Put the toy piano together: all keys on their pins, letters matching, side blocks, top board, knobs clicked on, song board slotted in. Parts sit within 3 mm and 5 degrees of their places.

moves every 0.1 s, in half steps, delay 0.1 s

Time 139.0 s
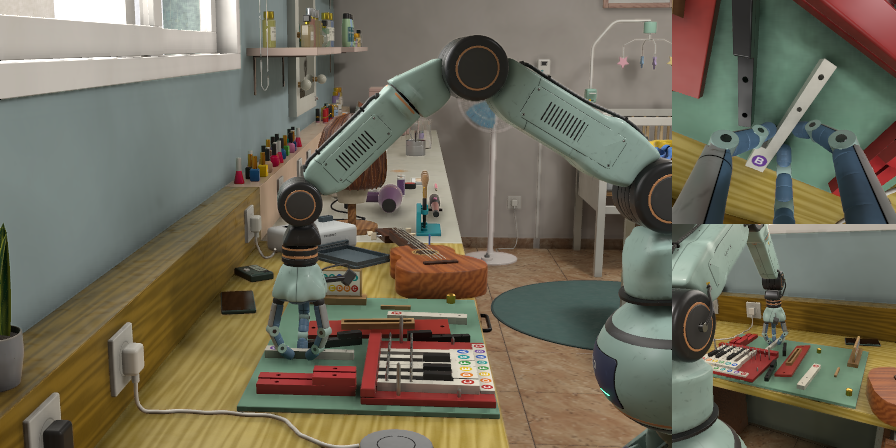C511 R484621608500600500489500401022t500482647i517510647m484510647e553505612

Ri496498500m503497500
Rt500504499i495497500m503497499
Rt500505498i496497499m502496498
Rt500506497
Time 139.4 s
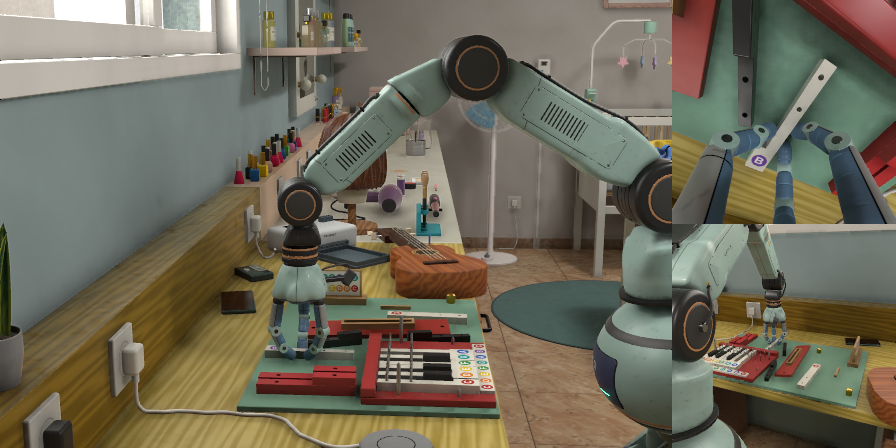C511 R484621608500600500489500401018t500482647i514509647m486509647e553505612

Ri499497498m500497497
hold
hold
R502484499500502500500
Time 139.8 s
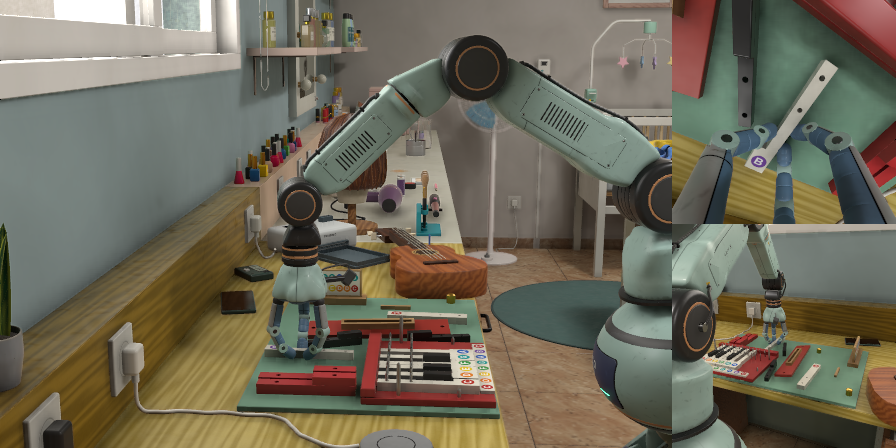C511 R484621608500600500489500401017t500483646i513509646m486509645e553505612

R506464499500508500500
R518436500500528500500
R531418500500550500500
R539426498499564498500
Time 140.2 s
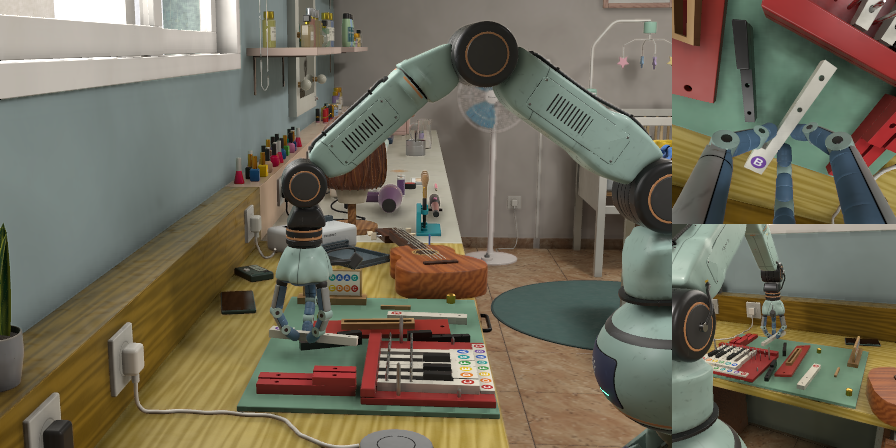C511 R486611608499600500474500403017t500483646i513509646m486509645e557500613

R544452498499572498500
R546478497501574497500
R546494498501576497500
R546500498500576500500
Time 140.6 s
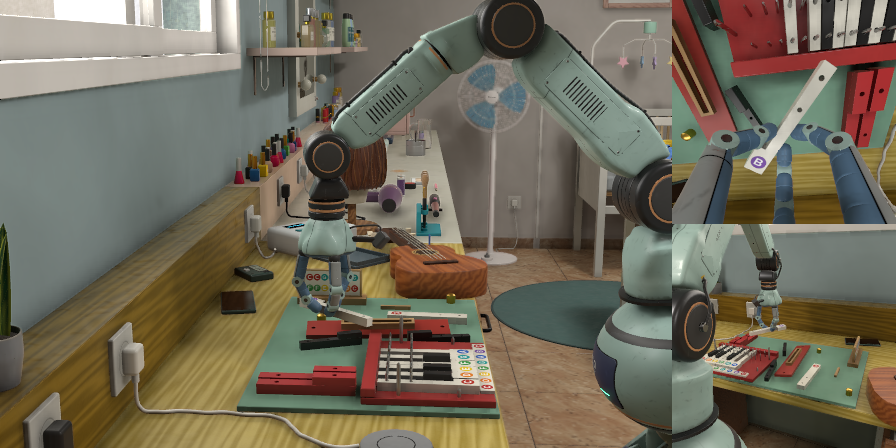C511 R496602608500600500428500431017t500483646i513509646m486509645e566489613

R546500498500576500500
R546500498499576498500
R546500498499576498500
R546500498500574500500
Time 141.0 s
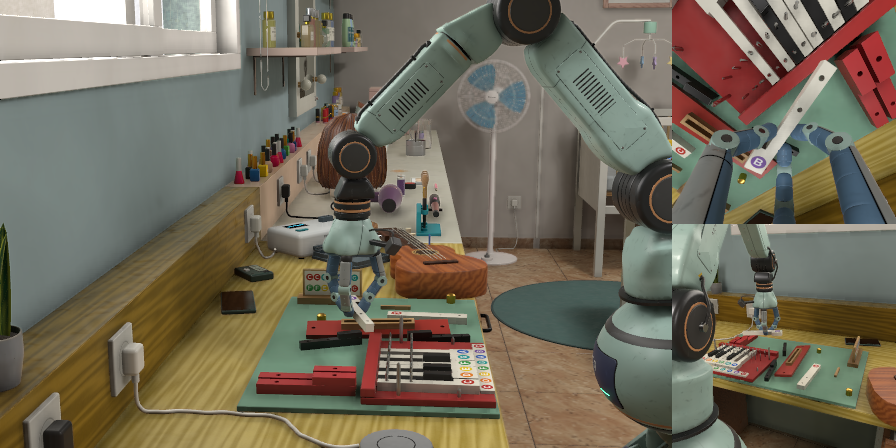C511 R506602607500600500402500482017t500483646i513509646m486509645e572484613

R546500497500574500500
R546500497499576498500
R546500498499576498500
R546500498499576498500
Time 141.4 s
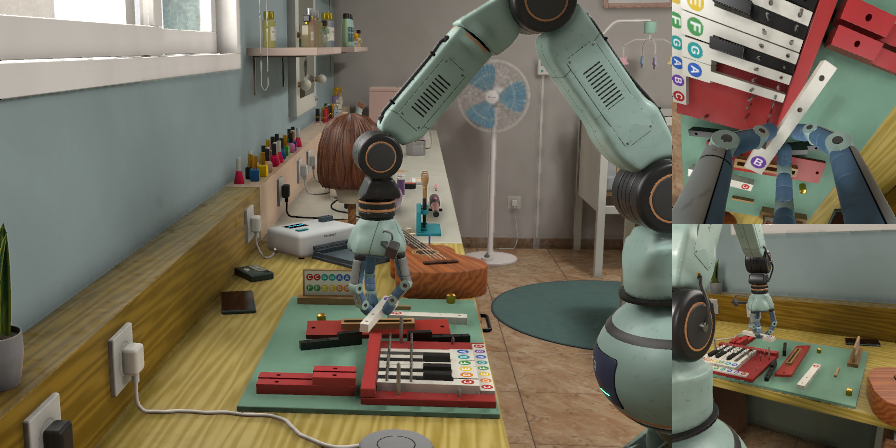C511 R517602607501600500407501538017t500483646i513509646m486509645e578479613

R546500498502574499500
R546500498502576499500
R546500498499576498500
R546500498499576498500
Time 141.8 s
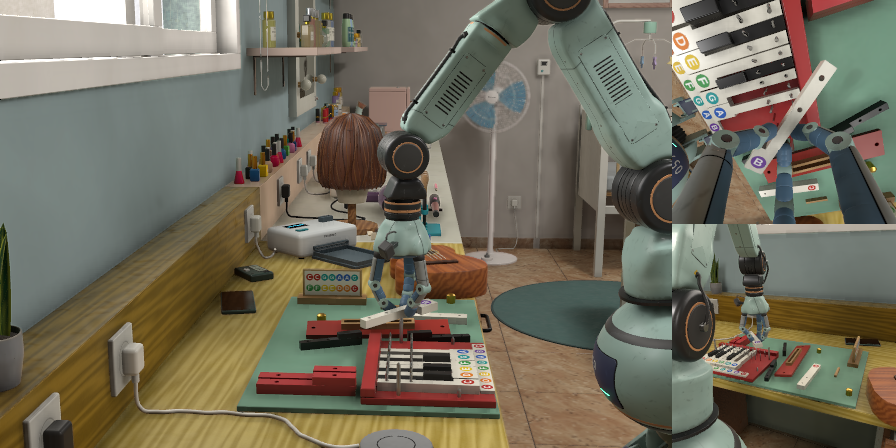C511 R527602607501600500443500582017t500483646i513509646m486509645e584476613

R545502499500574500500
R542512498502570499500
R539522498502564499500
R528528497500544500500
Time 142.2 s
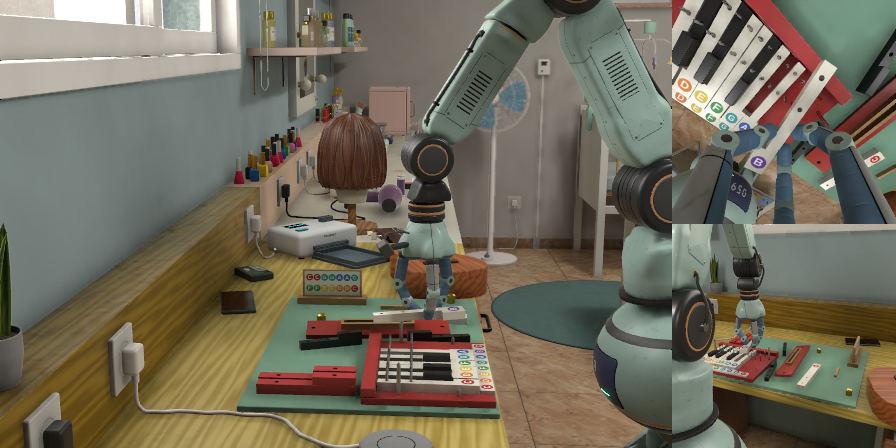C511 R537604606501600500493500600017t500483646i513509646m486509645e589473613

R513528500500522500500
R504518500500510500500
hold
hold
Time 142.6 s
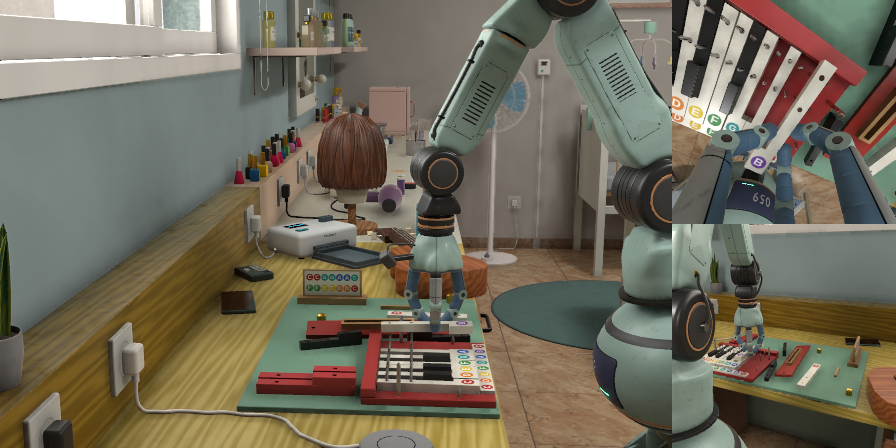C511 R540609606501600500510500599017t500483646i513509646m486509645e588474613

hold
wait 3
R500506500497498504500
R501512502495496507500
R501510502
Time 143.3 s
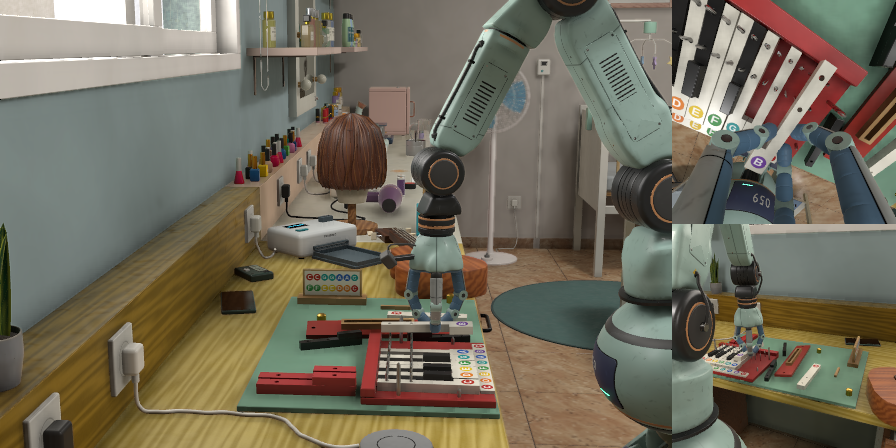C511 R540609606500600500509500600017t500483646i513509646m486509645e588474613

R500508500497498504500
R502508499
R500508500
R500508500
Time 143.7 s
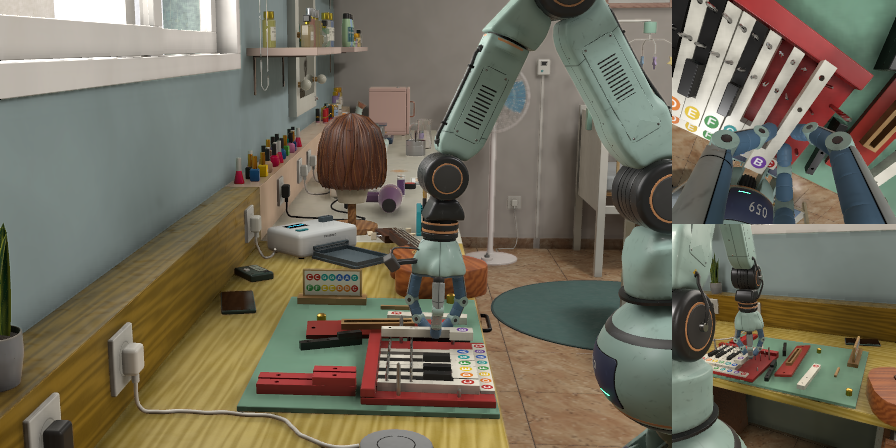C511 R540611606497600497508503600017t500483646i513509646m486509645e587474613

R498508501
R500510500
R500512500500498500500
R501512502
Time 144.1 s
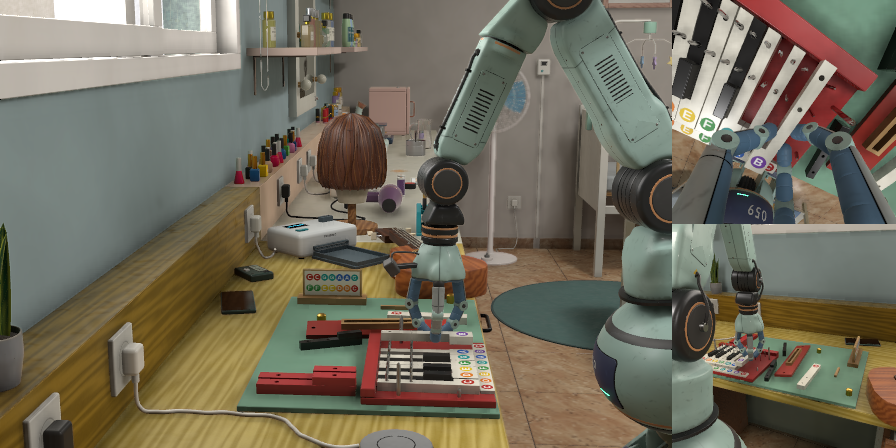C511 R540613606497600497508503600017t500483646i513509646m486509645e585475613

R500510500
R500506500
hold
hold
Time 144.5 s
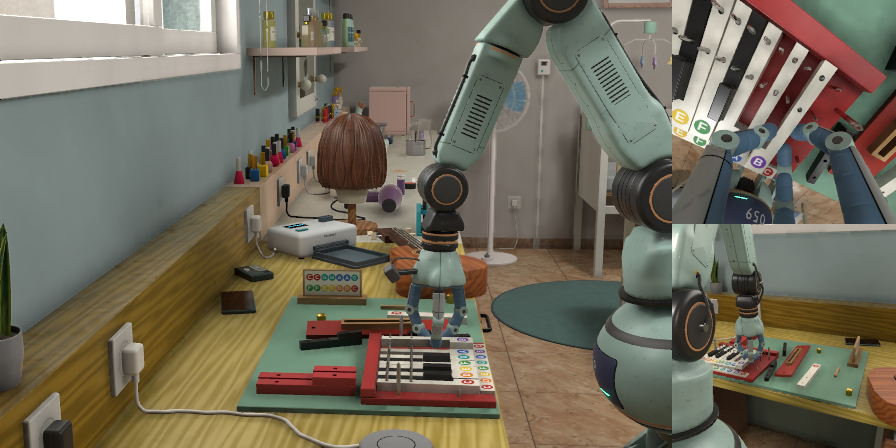C511 R540615606497600497507503600017t500483646i513509646m486509645e583476613

hold
Rt500500501i501500500m500500501
Rt500499500i499500500m501500500
Rt500498500i502501500m498501500
Rt500497499i504502500m496502500
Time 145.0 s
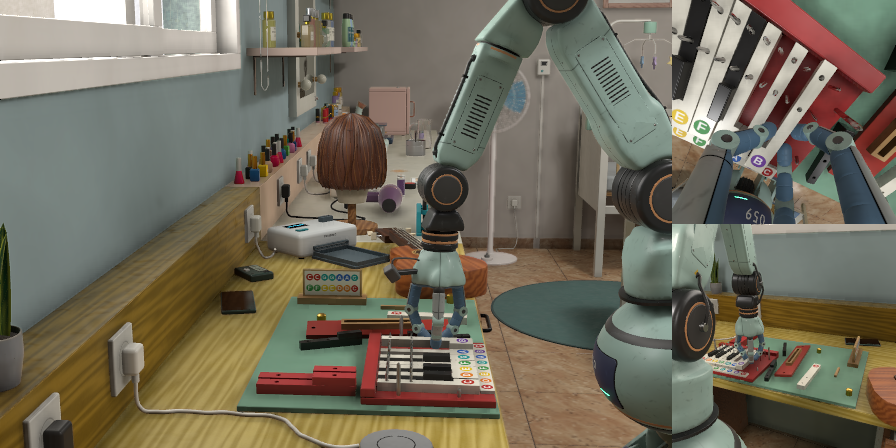C511 R540615606497600497507503600019t500481647i513510646m486509646e583476613

Rt500497500
Rt500497500i505502500m498501500
Rm498500500
Rm498500501
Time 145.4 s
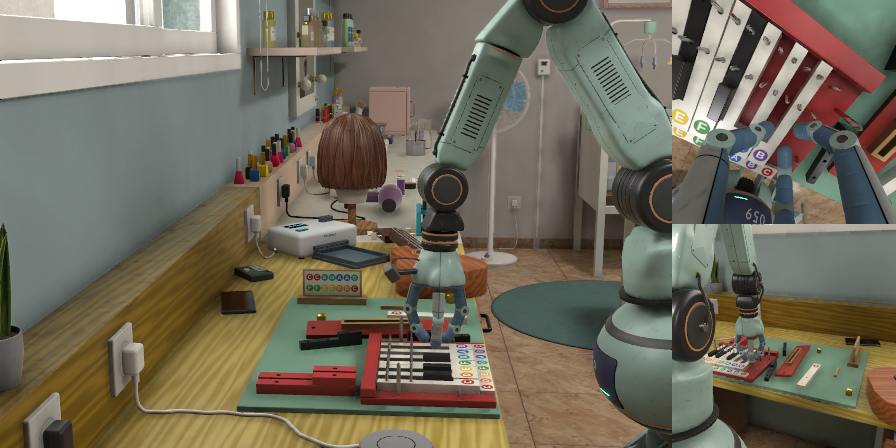C511 R540615606497600497507503600026t500478647i517512646m482511646e583476613

Rt500499500i502500500m498501501
hold
hold
R500486500
R496468502
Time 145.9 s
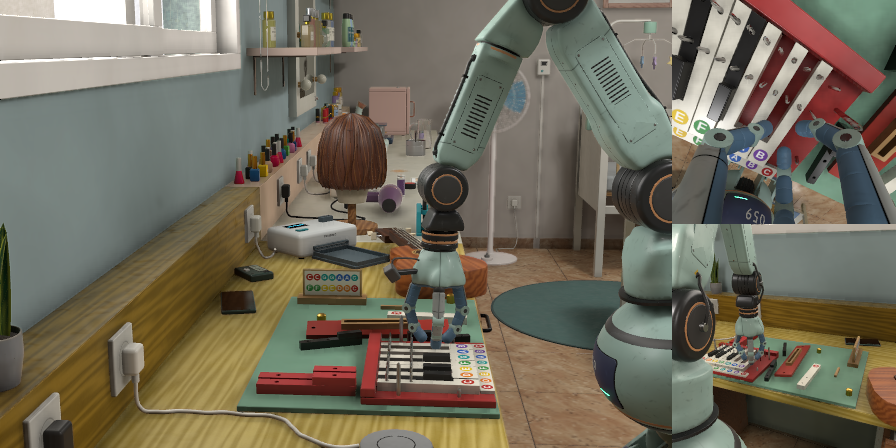C511 R540615606497600497507503600031t500477647i520512646m480512646e583476613

R480446510502496499500
R462434522502490499500
R438454537502482499500
R416478551502476499500
